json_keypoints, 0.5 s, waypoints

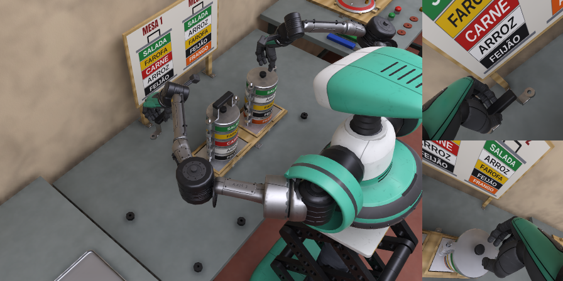R 487 -206 265, -8 3 -100, 94 -33 -8, 30, tips 15 22 125, 21 68 126, 4 68 125, -12 61 121, -28 65 110. L 681 128 143, 0 -1 -100, -100 4 0, 19, tips 16 -30 125, 20 -64 126, 3 -62 125, -12 -60 122, -28 -59 109. Base. Camera -93 790 1201, 41 -50 -76, -77 -64 0
{"right": {"points": [496.2, -209.2, 384.6, 463.0, -197.5, 267.1, 510.3, -214.1, 262.9], "thumb": [15.0, 22.5, 124.6], "index": [21.2, 67.8, 126.0], "middle": [3.8, 67.8, 125.2], "ring": [-12.3, 61.2, 121.4], "little": [-27.6, 65.1, 109.6]}, "left": {"points": [680.4, 128.4, 262.8, 661.6, 128.4, 142.7, 700.2, 126.7, 142.9], "thumb": [15.9, -29.7, 124.7], "index": [20.4, -64.4, 125.8], "middle": [3.5, -62.2, 125.5], "ring": [-12.5, -60.1, 121.9], "little": [-27.8, -59.2, 109.0]}, "base": [0.0, 0.0, 0.000]}

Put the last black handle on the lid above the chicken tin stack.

{"right": {"points": [437.9, -326.3, 427.2, 395.8, -320.7, 308.7, 471.3, -331.5, 305.9], "thumb": [15.0, 11.4, 124.6], "index": [21.2, 82.1, 124.9], "middle": [3.8, 82.0, 125.2], "ring": [-12.4, 82.9, 121.8], "little": [-27.5, 84.2, 109.3]}, "left": {"points": [618.9, 23.1, 331.0, 607.5, 23.7, 210.9, 631.3, 21.9, 211.0], "thumb": [14.3, -48.7, 118.7], "index": [20.2, -53.6, 122.7], "middle": [3.9, -56.4, 123.2], "ring": [-11.9, -57.7, 120.9], "little": [-27.7, -59.3, 109.0]}}
